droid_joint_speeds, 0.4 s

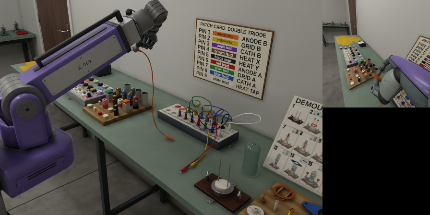R joints 17 113 34 44 -97 -23, 550 13 399, -22 42 -88, 88 47 0, 0, tips 18 37 103, 19 59 104, 7 32 70, -8 29 65, -17 31 57. Torso joints 714. Base. Camera -299 -803 708, 70 56 -43, 63 -78 1

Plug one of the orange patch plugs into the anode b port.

[0.04, 0.08, 0.010, 0.07, -0.10, 0.03, 0.99, 0.000, 0.000, 0.000, 0.000, 0.000, 0.000, 0.000, 0.000, 0.000, 0.000, 0.000, 0.000, 0.000, 0.000, 0.000, 0.000, 0.000, 0.000, 0.000]
